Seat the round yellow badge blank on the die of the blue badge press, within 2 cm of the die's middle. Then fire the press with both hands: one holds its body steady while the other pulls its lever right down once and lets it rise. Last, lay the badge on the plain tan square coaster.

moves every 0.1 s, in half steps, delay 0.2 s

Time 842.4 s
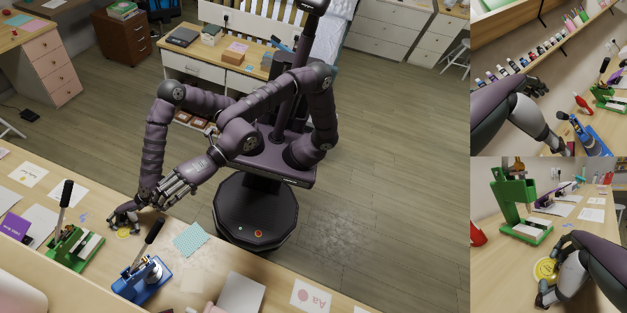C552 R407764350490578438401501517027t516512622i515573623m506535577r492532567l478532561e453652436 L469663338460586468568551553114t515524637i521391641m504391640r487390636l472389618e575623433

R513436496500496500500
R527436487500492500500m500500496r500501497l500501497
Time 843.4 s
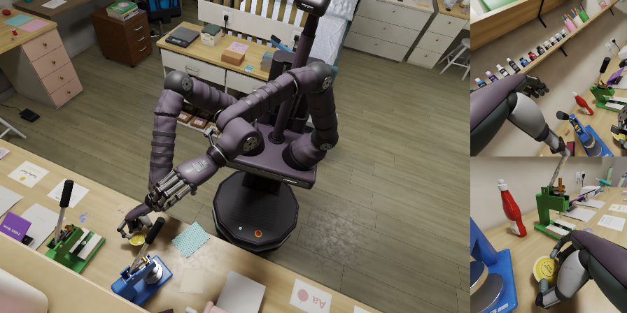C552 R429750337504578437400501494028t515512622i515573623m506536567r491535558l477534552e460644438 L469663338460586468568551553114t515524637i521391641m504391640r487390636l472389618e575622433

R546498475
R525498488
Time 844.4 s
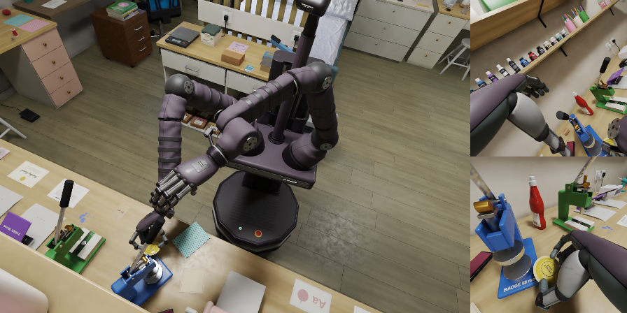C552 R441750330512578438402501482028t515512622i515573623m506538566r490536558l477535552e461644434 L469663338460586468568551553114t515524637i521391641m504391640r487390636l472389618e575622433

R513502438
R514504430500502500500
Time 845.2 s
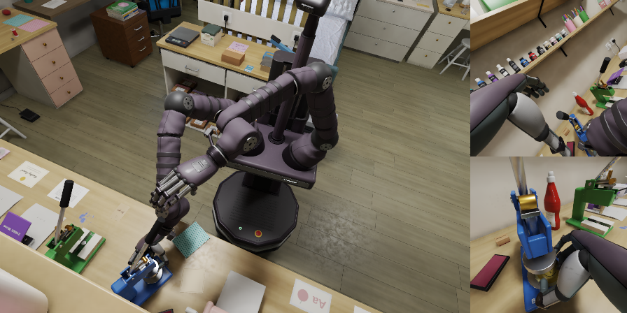C552 R444752311512578439402501482028t515512622i515573623m506538566r490536558l477535552e462653422 L469663338460586468568551553114t515524637i521391641m504391640r487390636l472389618e575623433

R501498501t500499500i500501501l500499500
R501494504t500496501i500503504l500499500
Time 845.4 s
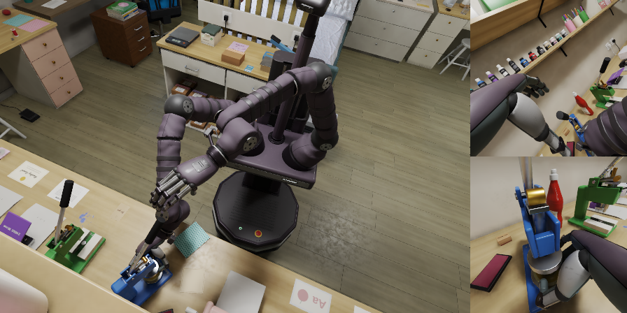C552 R444754310512578439402501482029t515512622i515574623m506538566r490536558l477535552e462655420 L469663338460586468568551553114t515524637i521391641m504391640r487390636l472389618e575623433

Rt500496502i500504505
Rt500496504i500502503m500498504r500498504l500499503
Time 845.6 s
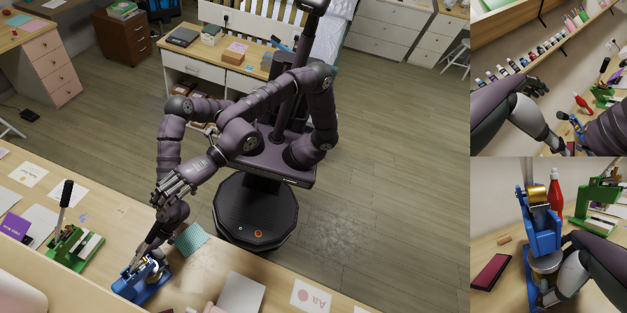C552 R444754310512578438402501482029t515512622i514574624m506538566r490536558l477535552e462655420 L469663338460586468568551553114t515524637i521391641m504391640r487390636l472389618e575623433

Rt500498503m500498506r500498505l501499505
hold
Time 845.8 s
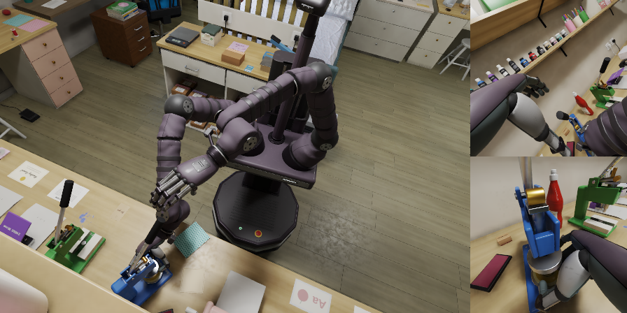C552 R444753310512578438402501482034t515508625i515576627m506537567r490536559l477534553e462655420 L469663338460586468568551553114t515524637i521391641m504391640r487390636l472389618e575623433

hold
R500488511t500495509i500512515m500499504r501499504l500499503 L500506500
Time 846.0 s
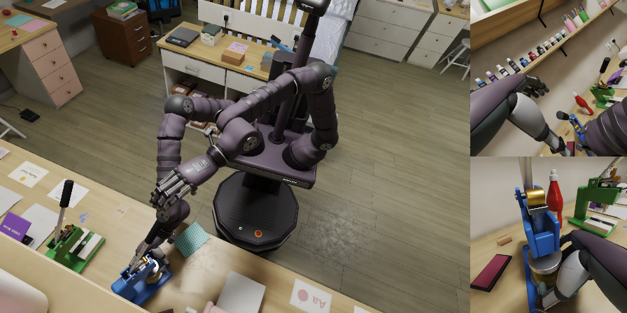C552 R444753310512578438402501482034t515507626i515576627m506536571r491535562l478533556e462655420 L469663338460586468568551553114t515524637i521391641m504391640r487390636l472389618e575623433

R497476520499496499500t501492513i500513516m500499506r501498505l500499504 L494516497
R491476527497490497500i501514514m500499506r500498505l500499504 L487532490
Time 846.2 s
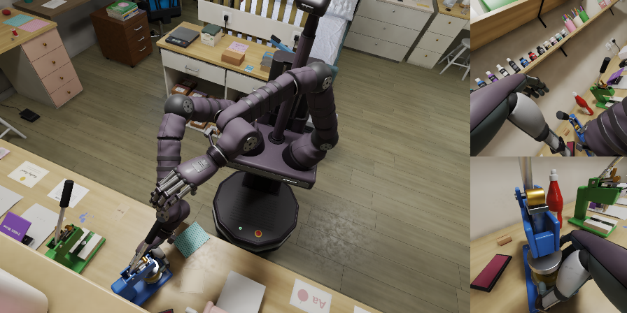C552 R444753310511578438402501483035t515506629i515576630m506536573r491534564l478533558e462654420 L469663338460586468568551553114t515524637i521391641m504391640r487390636l472389618e575623433

R482478521493480496500t502497504i501502502m500500504r500499504l500499503 L480546486
R476480522489472495500t501499501i500497498 L474556483
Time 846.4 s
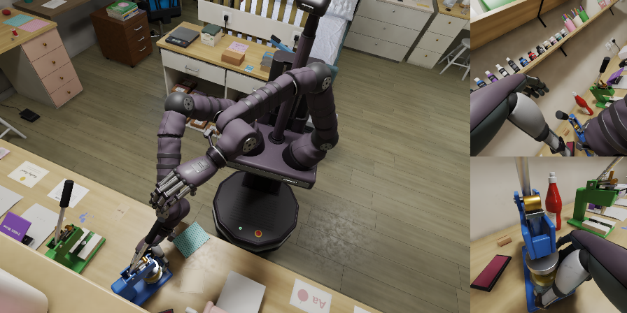C552 R444751312513577438402501481048t516499638i515589643m506535577r491533567l478532561e462652423 L468665337460586468568551553114t515524637i521391641m504391640r487390636l472389618e574623432

R472484520486466495500t500498500m500500501 L470564482499502501500
R471490519484462493500t498498500m500500501 L467570479
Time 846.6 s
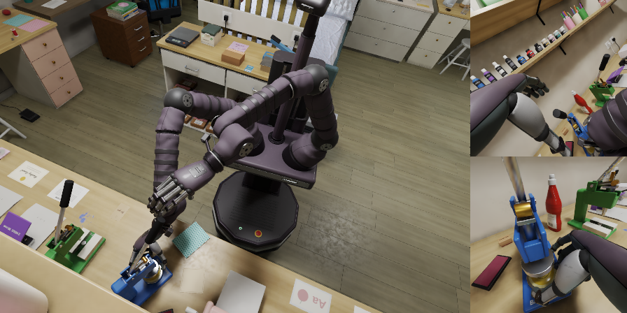C552 R442750313517576438403502476047t517499639i516588643m506535579r491532569l478532562e461652424 L467668336460586468568551553114t515524637i521391641m504391640r487390636l472389618e572624431

R469496515483460492500 L466572478
R470498513484460490500 L466572478
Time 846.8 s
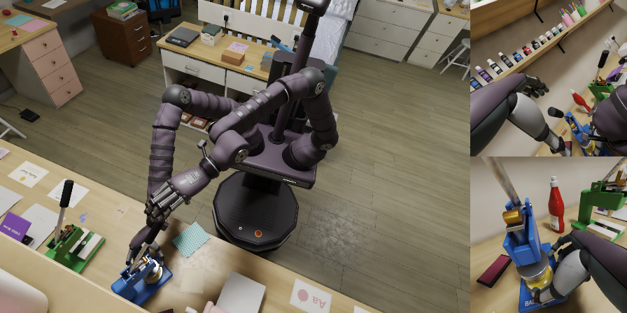C552 R440748315526573436407502464048t516498639i515586641m506535579r491532570l478531562e458651430 L463675334460586468568551552114t515524637i521391641m504391640r487390636l472389618e568627428

R470500513486460492500 L467572479
R473502510486462492500 L470566479
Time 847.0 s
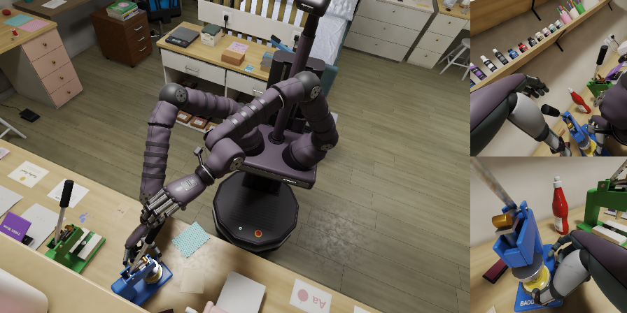C552 R438748316535569437411502454048t515497639i515586641m506535580r491532570l478531562e453654433 L460681332460586468568551552114t515524637i521391641m504391640r487390636l472389618e564630426

R476506507486466495500 L473558482
R486518503489474495500 L480548483
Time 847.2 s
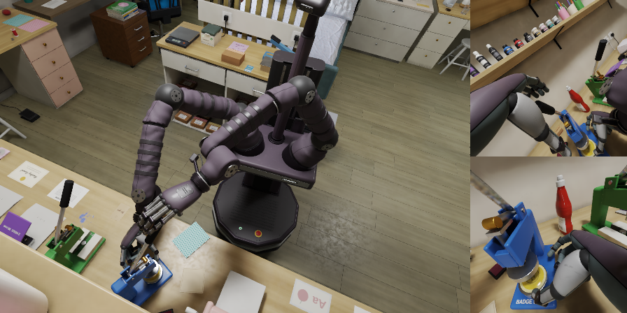C552 R436748317542567438416503446048t515497639i515586641m506535580r491532570l478531562e451656435 L458686331460586468568551552114t515524637i521391641m504391640r487390636l472389618e563631425

R496530499 L483538489
R504536496496492499500 L490528490
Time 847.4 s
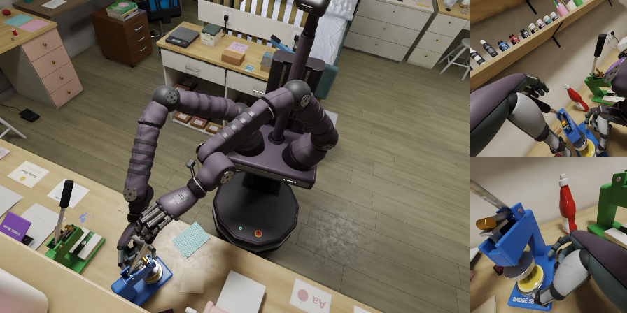C552 R435749317549563440421502438048t515497639i515586641m506535580r491532570l478531562e447660438 L455691329460586468568551552114t515524637i521391641m504391640r487390636l472389618e559634423

R506536497 L493524493
R506530497 L494518494
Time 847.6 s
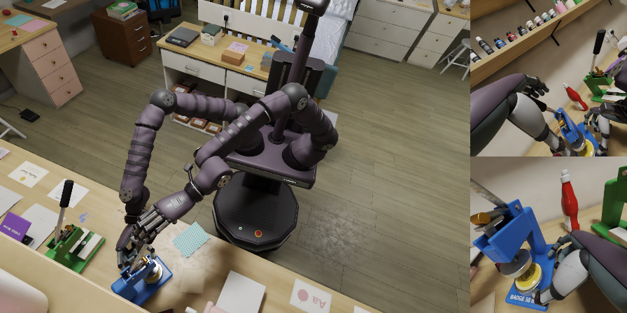C552 R434752317552562441424501434048t515497639i515586641m506535580r491532570l478531562e444666439 L453695328459586468568551552114t515524637i521391641m504391640r487390636l472389618e557637421

R503526500 L493516496
L496510496
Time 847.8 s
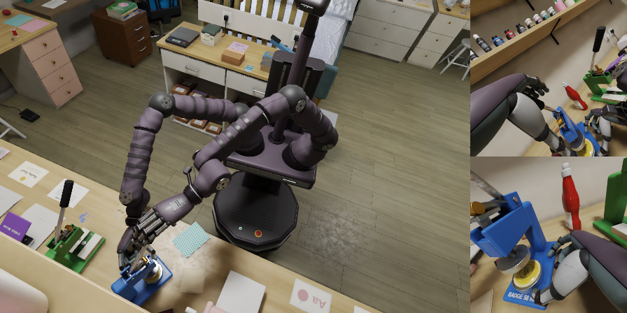C552 R435755317552562441425501434048t515497639i515586641m506535580r491532570l478531562e442669439 L453697327459586468568551552114t515524637i521391641m504391640r487390636l472389618e556638420

hold
R504512501 L501502499
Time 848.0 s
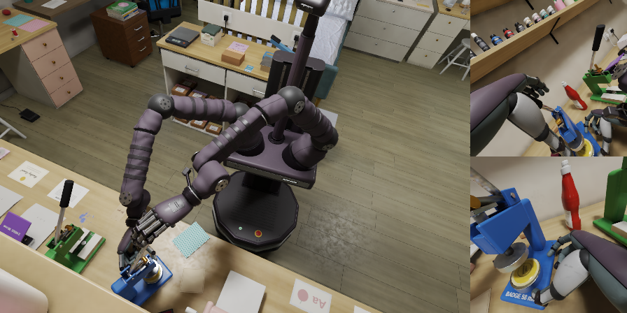C552 R434756317552561441425500434048t516497639i516585641m506535580r491532570l478531562e441671439 L452698327459586468568552552114t515524637i521391641m504391640r487390636l472389618e555639420

Rt498501500
Ri497502500
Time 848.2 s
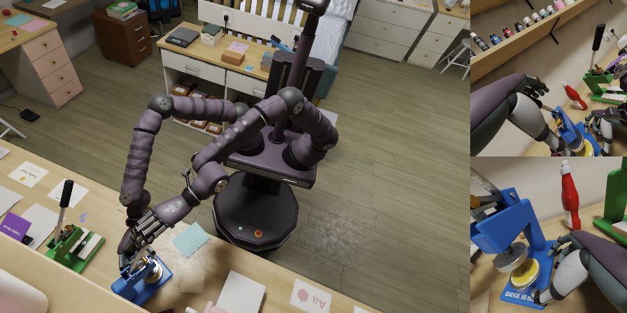C552 R434756317552561440425500434048t517497639i517585641m506535580r491532570l478531562e441671439 L452698327459586468568552552114t515524637i521391641m504391640r487390636l472389618e555639419

R506510503t497501501
Rt496501500 L501504501t500496502i500505500m500505500l500504502
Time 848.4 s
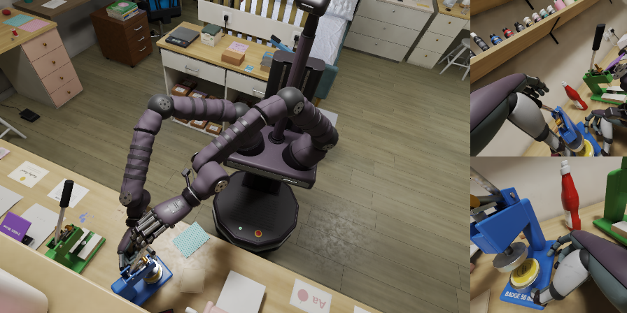C552 R434756317552561440425500434048t517497639i517585640m506535580r491532570l478531562e441672439 L452698327459586468568552552114t515524637i521391641m504391640r487390636l472389618e555639419

L501508501500500503500
Ri497502500 L506518506499500504500i500505500m500505500
Rt496500500 L513530513496500507500t500497501i500501500m500501500l500503501
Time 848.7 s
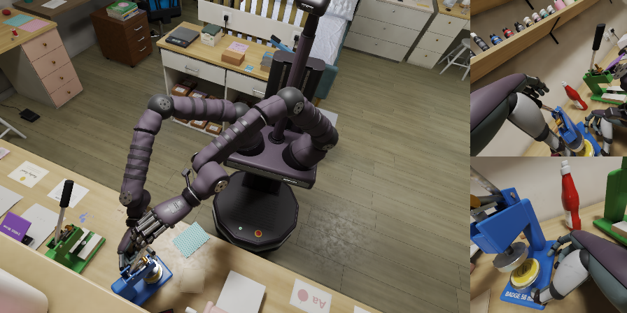C552 R435756317552561440425500434048t517498640i516586640m506535580r491532570l478531562e441672439 L452698327459586468568552552114t515524638i521392641m504392640r487390636l472390619e555639419

Rt495500500i497502500 L520544519492500511500t500491503i500503501m500502500r500501500
L524558526489500514500t500490503i500503501
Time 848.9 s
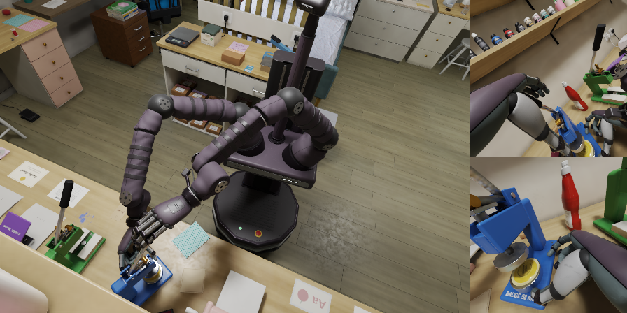C552 R435756317552561440425500434048t517498639i516586640m506535580r491532570l478531562e441672439 L452698327458585468567553552110t515521639i521396641m504395640r487390636l472393620e555639419

Rt495500500i497502501 L527568529486500520500
L527578529485500521500r500501500l500503500e496506493
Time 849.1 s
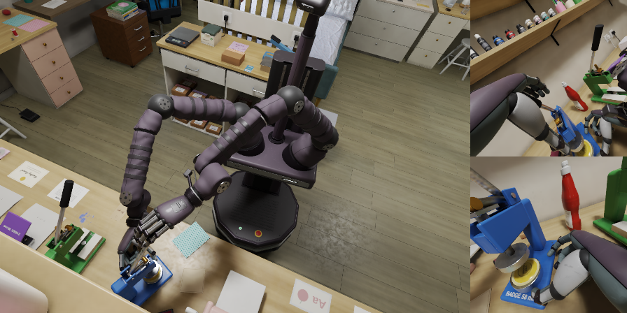C552 R435756317552561440425500434048t516498640i516586640m506535580r491532570l478531562e441672439 L453700328456583466566556550106t515518640i521396641m504396640r487390636l472395621e555638421

Rt495499500i497502501 L524584526483500523500e486518483
Rt495499500 L520588522482500524500i500501500r500501500l500499500e473532479
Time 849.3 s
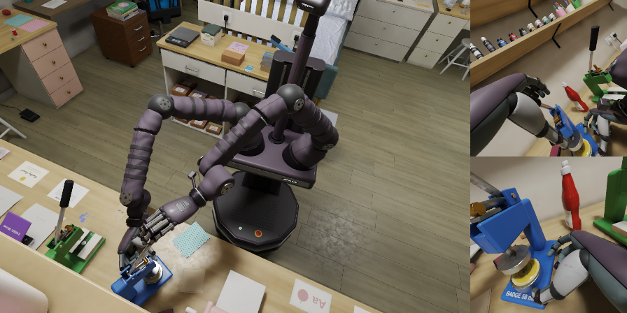C552 R435756317552561440425500434047t516498640i515586640m506535580r491532570l478531562e441672439 L455705331451578461562563547097t515511642i521399642m504397640r487391636l472395621e555638422

Ri497502500 L516590518483500526500r500501500l500500499e460548478
Rt494499500 L512592514483502526500l500501500
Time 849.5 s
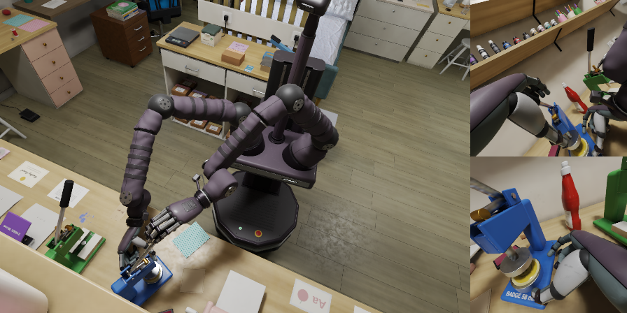C552 R435756317552561440425500434047t516498640i515586641m506535580r491532570l478531562e441672439 L456710332447574458559568545097t515510642i521399642m504397640r487391636l472398621e554638422

Rt494499499 L507588510486502523500r500501500
L504582504488502519500l501500500
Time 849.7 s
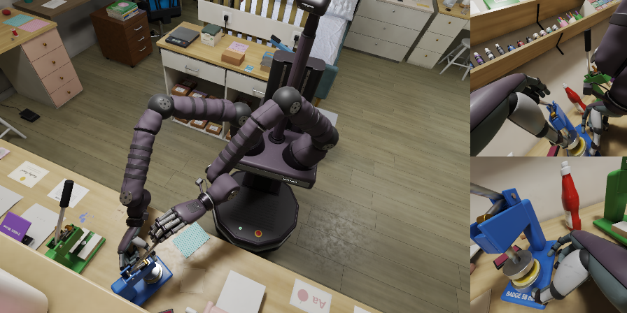C552 R435756317552561440425500434047t516498640i515586641m506535580r491532570l478531562e441672439 L458715334442567454553574541096t515510642i521400642m504397640r488391636l472396621e552641421

L501572501490502516500l501499501
L499564499493502513500r500503501
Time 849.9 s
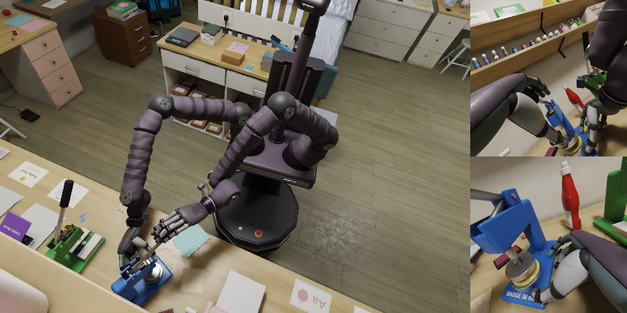C552 R435756317552561440425500434047t516498640i515586641m506535580r491532570l478531562e441672439 L458721335437560451548580536096t515510642i521400642m504397640r487390635l472396620e548646419

Rt495498500 L497552497
Rt496498500 L497544497r500505502
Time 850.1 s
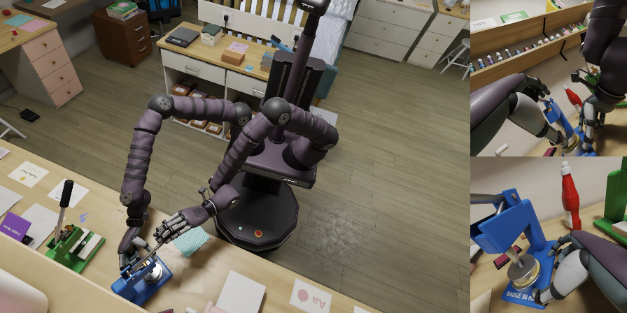C552 R435756317552561440425500434048t515498639i515586641m506535580r491532570l478531562e441672439 L458726335434555448544584533096t515510642i521400642m504397640r488387634l472393619e545651417

L499544499l501502501
R501514501t497498500 L500544497503500500500m500501500
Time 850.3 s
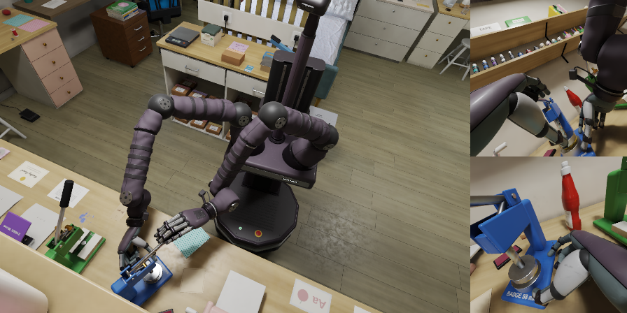C552 R435756317552561440425500434047t515498639i515587641m506535580r491532570l478531562e441672439 L458727335432551447541586530096t515510642i521400642m504397640r488386634l471392620e543654416

hold
Rt498497499
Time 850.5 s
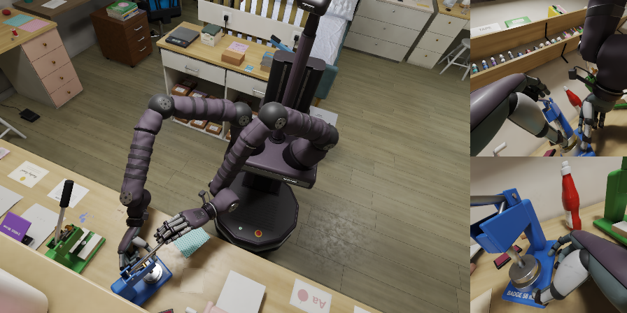C552 R435756317552561440425500434048t515498640i515588641m506535580r491532570l478531562e441672439 L458728335433552447542586530096t515510642i521400642m504397640r488385634l471391619e543654416

Ri498499499
hold
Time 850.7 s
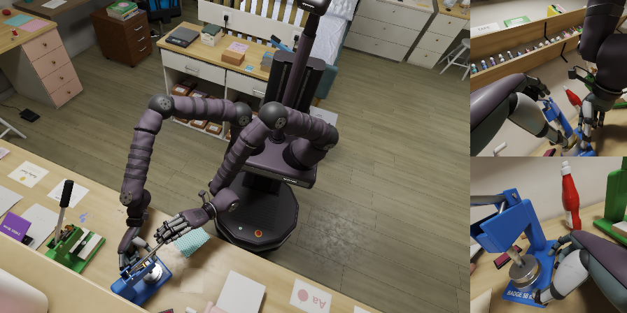C552 R435756317552561440425500434049t515498640i515588641m506535580r491532570l478531562e441672439 L458728335433552447542586530096t515510642i521400642m504397640r488385634l471391619e543654416

Rt498498500 L500540497
Rt498499500i497498500 L501522499506500503500
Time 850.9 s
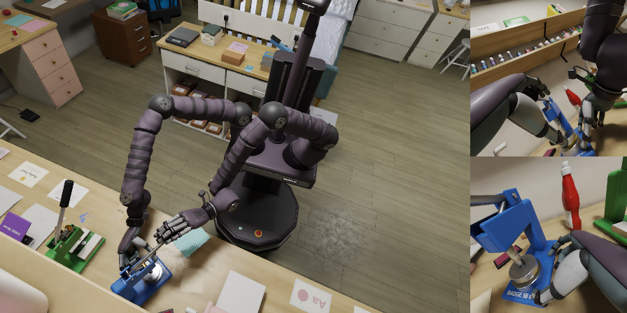C552 R435756317552561440425499434050t515497639i515588641m506535580r491532570l478531562e441672439 L458728335433552447542585530096t515510642i521400642m504397640r488385634l471391619e543654416

Rt498499500 L501502499507500498500
Rt499500500i498497501 L501480499511500494500r499506502
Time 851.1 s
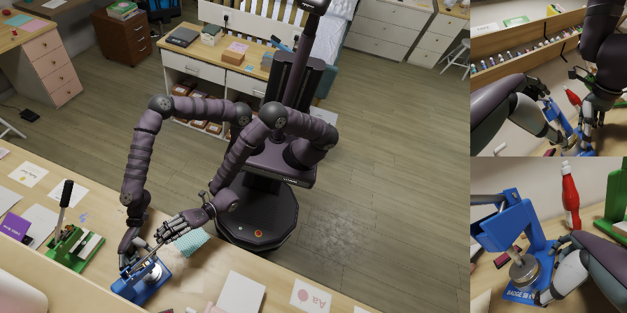C552 R435756317552561440425500434050t516496639i515588640m506535580r491532570l478531562e441672439 L458728335433552447542585530096t515510642i521400642m504397640r488385634l471391619e543654416

Rt499501500 L500458497514500488500e528458514
Rt499502500 L500436494518500484500e540442519
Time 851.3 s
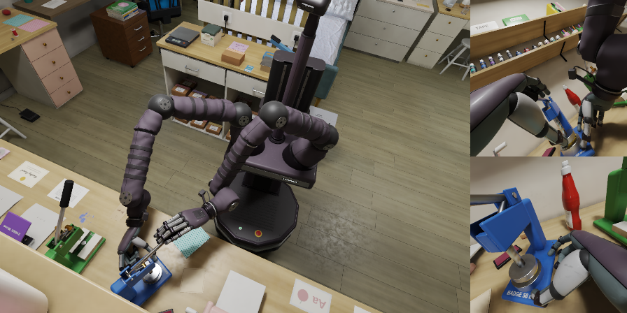C552 R435756316552561440425499434051t516496639i515588640m506535580r491532570l478531562e441672439 L458728335434554448544584532096t515510642i521400642m504398640r489384634l471391619e545651417

Rt498503500i498496500 L497426492521500478500
Rt498507501i499492500m500500498r500500499l500500499 L494418486522500474500
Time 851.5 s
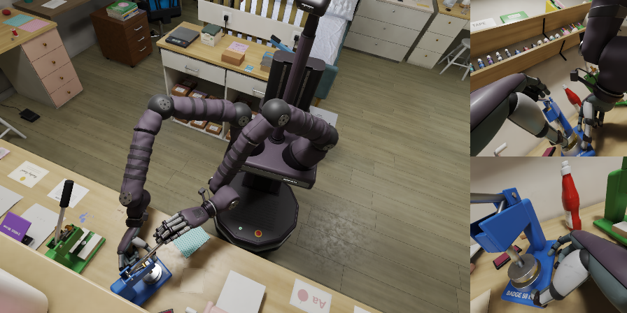C552 R434756316552561440425499434050t517496639i516587641m506535580r491532570l478531562e441672439 L458725335435557449545582534096t515510642i521400642m504398640r488386635l471392620e546649417

Rt499509501i500490499m500500496r500500496l500500497 L490416482522500474500
Rt498506501i499492500 L484420479522500474500t500503499i500498500m500498500r500501500l500499499
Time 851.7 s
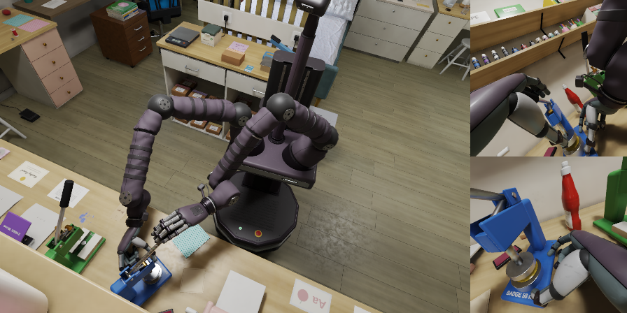C552 R434756316552561440425499434049t517497639i516587641m506535580r491532570l478531562e441672439 L458718334440565453551576539096t515510642i521400642m504398640r488389636l472394621e552642420

Rt498502500i499497500m500500496r500500496l500500497 L481426476521500476500t500510497i500494499m500495500l500496498
Rt497499500i498500500m500500496r500501497l500501497 L480434475518500479500t500513496i500491499m500493500r500499500l500495497
